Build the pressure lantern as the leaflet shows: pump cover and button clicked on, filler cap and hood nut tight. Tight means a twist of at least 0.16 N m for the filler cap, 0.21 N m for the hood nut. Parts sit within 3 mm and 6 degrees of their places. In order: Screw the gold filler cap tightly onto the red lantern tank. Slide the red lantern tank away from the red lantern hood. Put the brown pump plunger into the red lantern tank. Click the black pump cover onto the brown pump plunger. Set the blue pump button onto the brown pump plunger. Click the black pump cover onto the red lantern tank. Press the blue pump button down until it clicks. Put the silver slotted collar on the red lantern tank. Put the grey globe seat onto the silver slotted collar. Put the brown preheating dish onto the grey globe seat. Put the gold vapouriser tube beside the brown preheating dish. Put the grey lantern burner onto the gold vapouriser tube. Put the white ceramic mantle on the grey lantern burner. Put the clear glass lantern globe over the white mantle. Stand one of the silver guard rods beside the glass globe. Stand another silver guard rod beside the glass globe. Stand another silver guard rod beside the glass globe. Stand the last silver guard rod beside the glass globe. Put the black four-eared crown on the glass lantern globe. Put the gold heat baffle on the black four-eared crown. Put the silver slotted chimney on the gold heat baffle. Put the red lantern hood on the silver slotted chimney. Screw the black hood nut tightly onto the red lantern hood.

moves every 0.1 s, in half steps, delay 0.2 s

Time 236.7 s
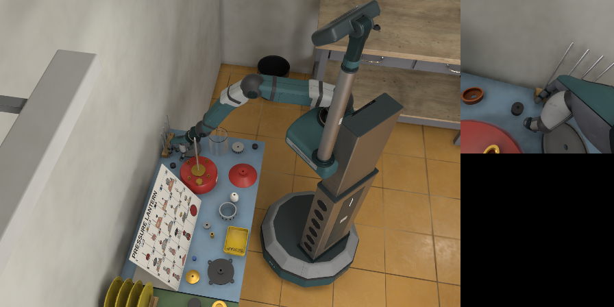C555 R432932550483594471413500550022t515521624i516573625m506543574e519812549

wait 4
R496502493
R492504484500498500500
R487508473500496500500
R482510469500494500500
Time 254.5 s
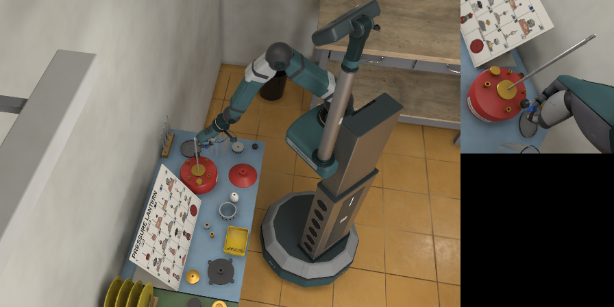C555 R468898541497598517402500479003t515533624i516559625m507544563e539768542

R482506495
hold
hold
hold
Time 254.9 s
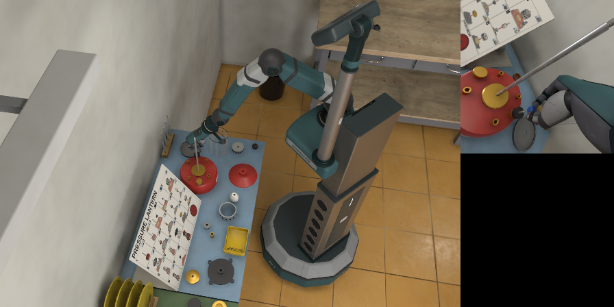C555 R458901541497598517402501479003t515533624i516559625m507544563e535774541

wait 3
R500506500
R500514500
R500518500
R498516501
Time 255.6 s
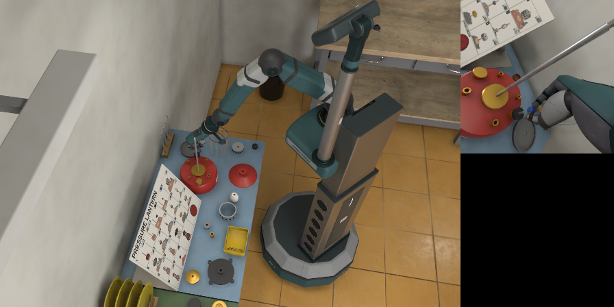C555 R458902541496598517402500479003t515533624i516559625m507544563e534774541

R500514500
R501512502
R500514500
R500514500
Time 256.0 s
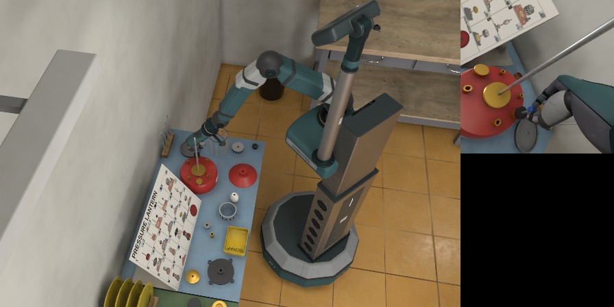C555 R458905541497598517402500479003t515533624i516559625m507544563e533777541

R502516499
R502514499
R502514499
R502514499500500500500
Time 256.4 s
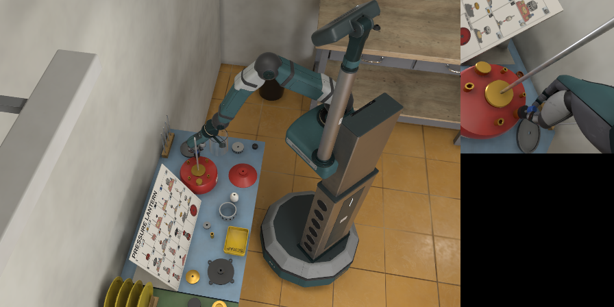C555 R458908541496598517402500479003t515533624i516559625m507544563e531779541

R502516499
R502516499
hold
R501508502
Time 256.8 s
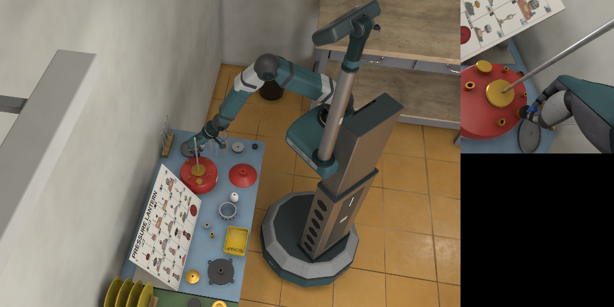C555 R458909541496598517402500479002t515534624i516558625m507544563e530780541

Rt504517493m500501499
R500502500
Rt502512495i502488495
hold
